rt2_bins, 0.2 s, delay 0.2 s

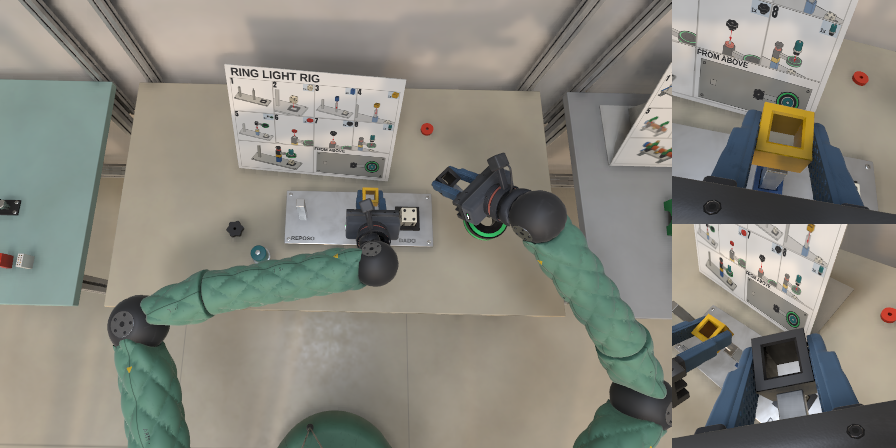R 901 -191 298, 54 56 -63, 72 -69 0, 36. L 892 -44 196, 83 1 -55, 2 -100 0, 36. Base. Camera 587 28 1106, 25 0 -97, 4 -100 1

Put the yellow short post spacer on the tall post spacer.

0 128 128 128 128 128 128 255 128 128 128 128 128 128 196 128 128 128
